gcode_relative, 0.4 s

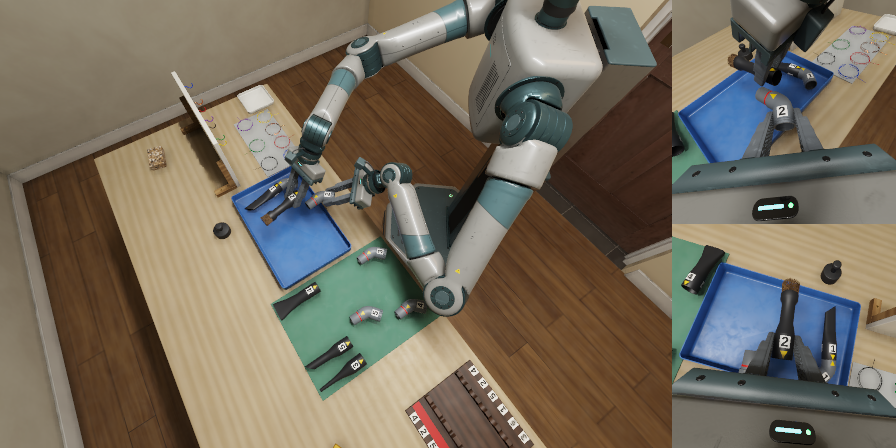R 659 281 110, 32 37 -87, 74 -67 -1, 36. L 541 258 108, 75 -4 -66, -4 -100 2, 36. Camera 449 768 995, 6 -42 -90, -99 -12 -1

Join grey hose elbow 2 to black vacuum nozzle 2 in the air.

T1 G91 G1 X-5.3 Y-8.5 Z1.6 A-0.2 B0.0 C0.5 S25.9
T2 G91 G1 X13.6 Y-42.7 Z5.4 A-0.1 B0.0 C1.2 S26.5
